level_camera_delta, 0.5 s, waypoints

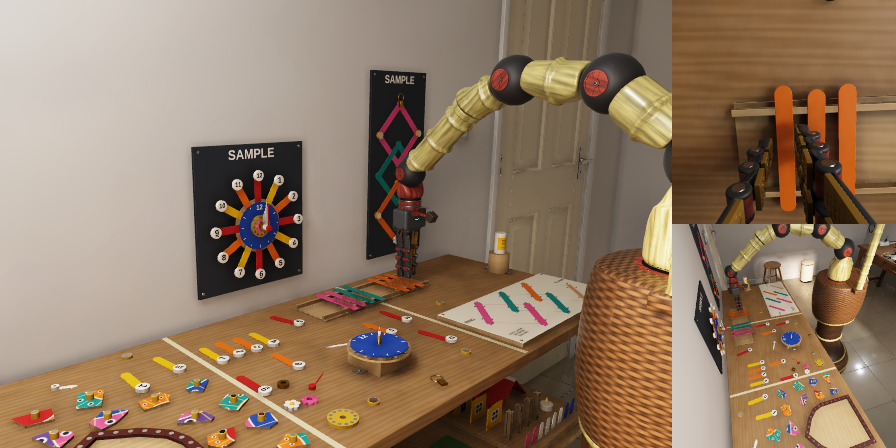R 212 475 1597, 1 100 0, -72 1 -69, 22. Base. Camera 527, 0 21 98, 100 -1 0

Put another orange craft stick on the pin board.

R495501502500500501500 B500500500
